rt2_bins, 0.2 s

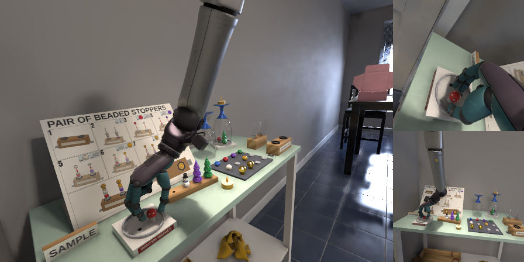R 567 31 48, 0 7 -100, 34 94 6, 31, tips 15 24 124, 24 70 126, 6 70 125, -10 41 62, -22 39 56. Camera 230 244 321, 63 -74 -23, -77 -63 -7

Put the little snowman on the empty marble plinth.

0 130 121 141 128 128 119 172 128 128 128 128 128 128 128 128 128 128 128 130 128 128 130
